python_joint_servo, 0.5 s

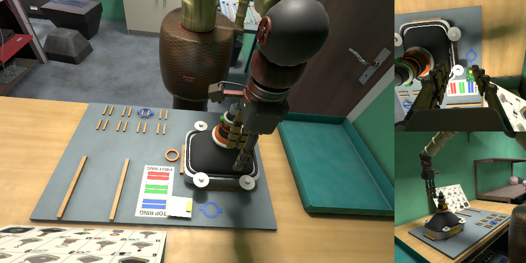R joints -15 40 15 62 0 64 -80, 746 192 1016, -2 0 -100, 100 8 -2, 50. Torso joints 253. Base. Camera 1040 96 1400, -66 -1 -75, -13 99 10
arm.servo_j([-0.258, 0.698, 0.265, 1.078, 0.005, 1.112, -1.399])
arm.gripper.move(0.050)
torso.move(0.253)
base.move(0.000, 0.000, 0.000)

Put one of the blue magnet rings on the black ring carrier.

arm.servo_j([-0.224, 0.901, 0.288, 0.958, 0.005, 0.992, -1.411])
